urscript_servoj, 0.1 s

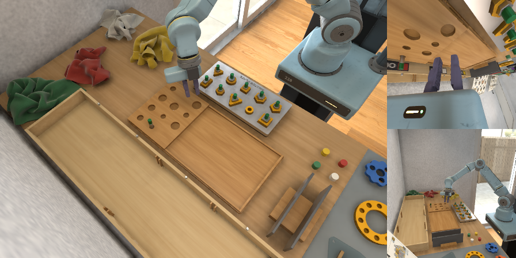R joints 58 43 44 96 -22 57 -90, 557 -196 93, 17 36 -92, -83 55 5, 19. Torso joints 455. Base. Camera 918 157 737, -35 -36 -87, -68 73 -3
servoj([1.0135, 0.7452, 0.7679, 1.6816, -0.3768, 0.9968, -1.5728])
rq_move(189)
set_torso([0.455])
set_base([0.000, 0.000, 0.0000])

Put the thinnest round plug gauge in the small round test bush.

servoj([0.8277, 0.7732, 0.6104, 1.4952, -0.4336, 1.0556, -1.3562])
